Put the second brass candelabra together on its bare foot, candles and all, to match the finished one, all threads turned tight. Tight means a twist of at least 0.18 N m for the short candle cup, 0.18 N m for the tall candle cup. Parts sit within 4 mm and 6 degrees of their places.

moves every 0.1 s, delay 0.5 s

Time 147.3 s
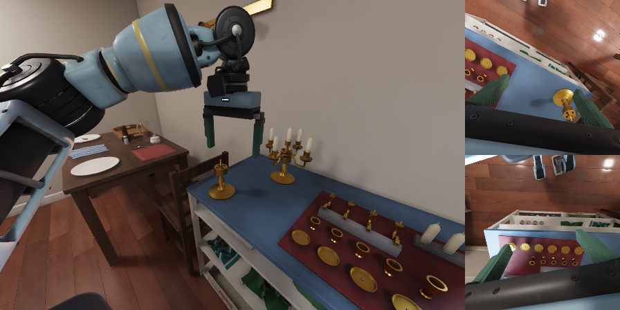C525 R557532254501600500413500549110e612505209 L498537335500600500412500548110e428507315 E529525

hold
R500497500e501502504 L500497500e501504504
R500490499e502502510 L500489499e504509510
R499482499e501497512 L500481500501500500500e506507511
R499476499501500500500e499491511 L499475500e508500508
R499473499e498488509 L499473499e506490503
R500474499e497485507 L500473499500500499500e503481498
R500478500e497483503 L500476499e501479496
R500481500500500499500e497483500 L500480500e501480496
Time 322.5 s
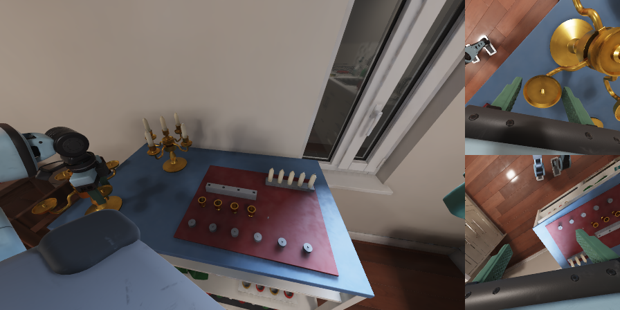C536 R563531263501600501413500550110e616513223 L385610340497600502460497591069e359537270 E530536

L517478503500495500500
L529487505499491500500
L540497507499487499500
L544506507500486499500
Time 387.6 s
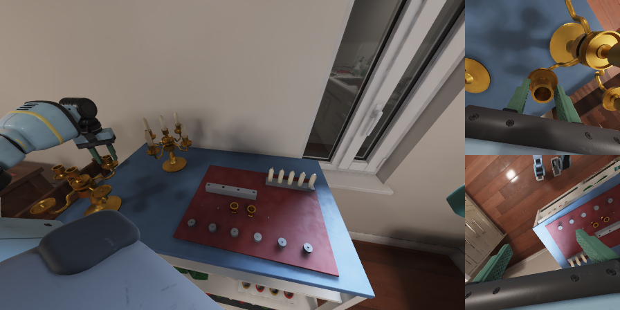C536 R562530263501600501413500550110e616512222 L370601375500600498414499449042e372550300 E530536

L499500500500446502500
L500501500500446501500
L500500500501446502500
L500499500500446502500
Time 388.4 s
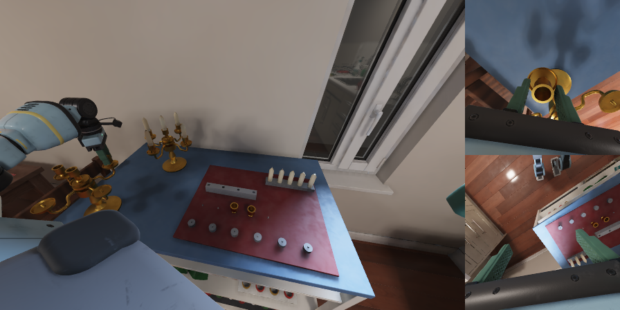C536 R562530263501600501413500550110e616512222 L369601375499600498565499424042e372550300 E530536

L500501500500500500460
L500500500500500500460
L500500500500500500467
hold
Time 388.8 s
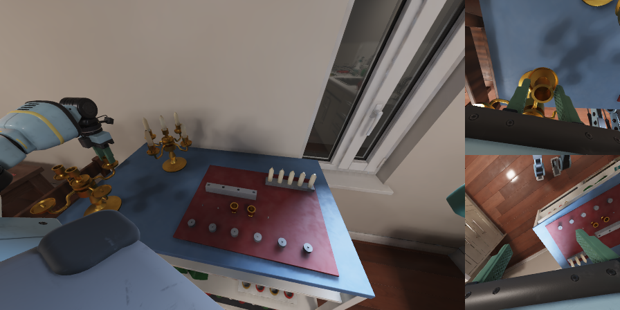C536 R562530263501600501413500550110e616512222 L370601375499600497594500467042e373550300 E530536

L500500500500502500500
L500500500500519500500
L500500500500540499500
L500500500500551498500
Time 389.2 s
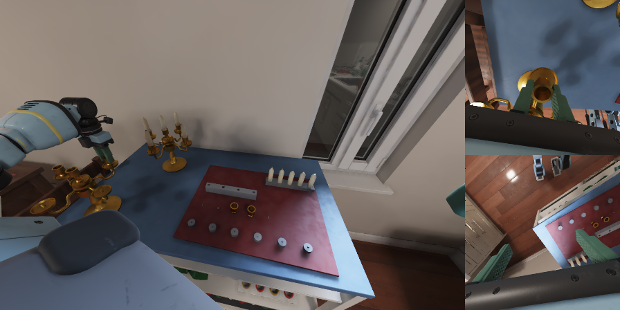C536 R562530263501600501413500550110e616512223 L370601376500600497595499468030e373550300 E530536

L500500500500554498500
L500500500500555498500
L500500500500554498500
L500501500500554498500
L500501500500554498500
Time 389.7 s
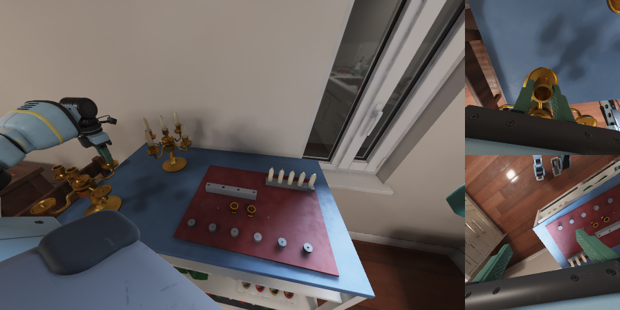C536 R562530263501600501413500550110e616512223 L370601376499600497581499441030e372550300 E530536

L500501500500554498500
L500501500500555498500
L500501500500555498500
L500501500500554497500
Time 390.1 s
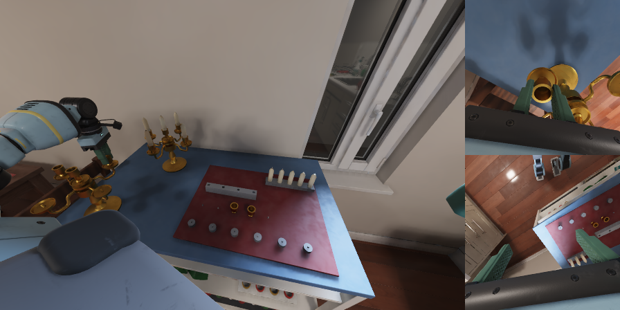C536 R562530263501600501413500550110e616512223 L370601375499600497502497400030e372550300 E530536

L500501500500554497500
L500501500500554498500
L500501500500554498500
L500501500500555498500
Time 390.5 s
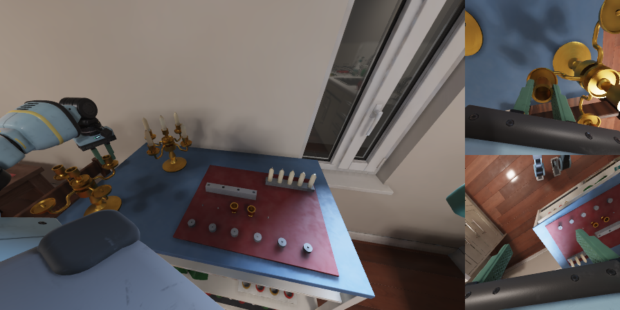C536 R562530263501600501413500550110e616512223 L370601375499600497436497424030e372550300 E530536

L500501500500555498500
L500501500500554498500
L499501500500554498500
L499501500500554498500
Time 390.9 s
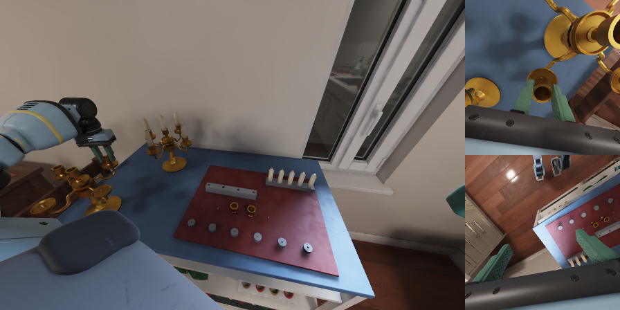C536 R562530263501600501413500550110e616512223 L370601375500600497400500495030e372550300 E530536

L500501500500554498500
L500501500500555498500
L500501500500555498500
L499501500500554498500
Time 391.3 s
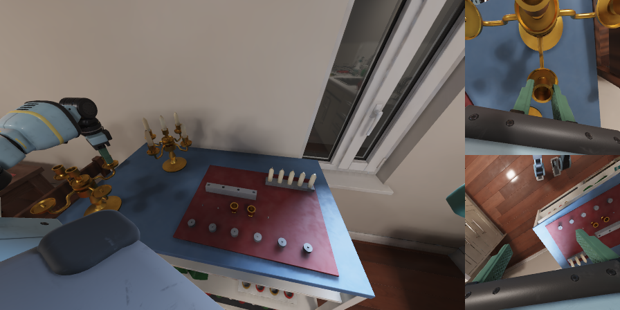C536 R562530263501600501413500550110e616512223 L370601375500600497429502570030e372550300 E530536

L499501500500554498500
L499501500500554499500
L500501500500554499500
L499501500500553498500
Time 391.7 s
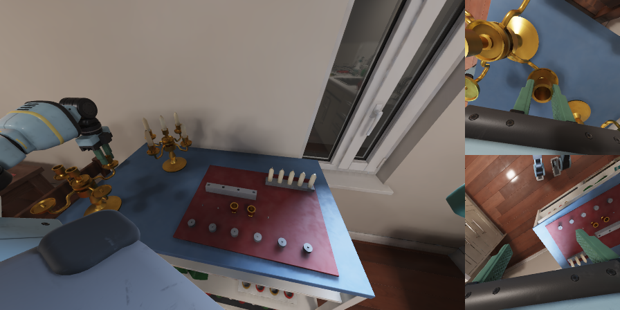C536 R562530263501600501413500550110e616512223 L370601375500600497503503600030e372550300 E530536

L499500500500536499500
L499501500500514500500
hold
L500500500500500500500
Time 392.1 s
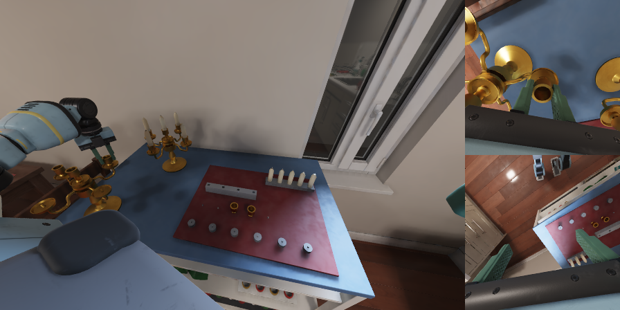C536 R562530263501600501413500550110e616512223 L370601375499600497575502566030e372550300 E530536

hold
L499500500500500500512
hold
hold
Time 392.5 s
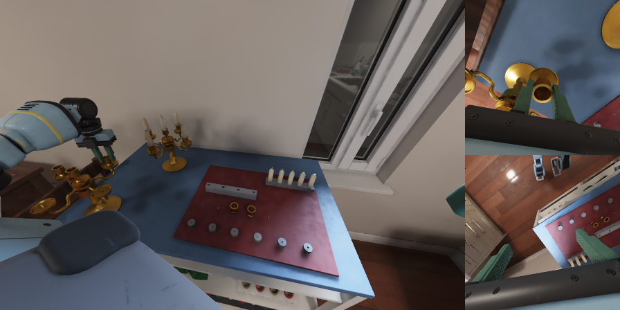C536 R562530263501600501413500550110e616512223 L370601375499600497598501519030e372550300 E530536

hold
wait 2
L501500500500498500500
L501500500500481501500
L500500500500460501500
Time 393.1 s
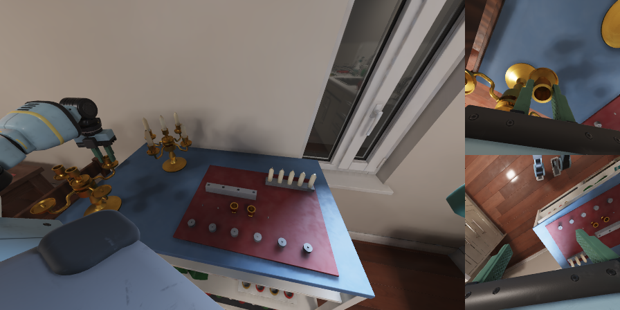C536 R562530263501600501413500550110e616512223 L370601376499600497598501519034e372550300 E530536

L500500500500449501500
L500500500500446502500
L500500500500446502500
L500500500500446502500
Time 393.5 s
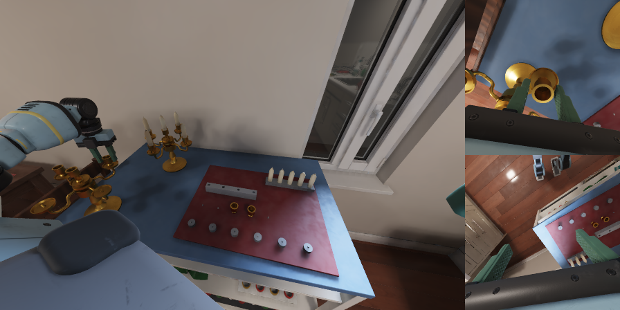C536 R562530263501600501413500550110e616512223 L370601375499600497597502524042e372550300 E530536

L500500500500446502500
L500500500500446502500
L500500500500446502500
L500500500500445502500
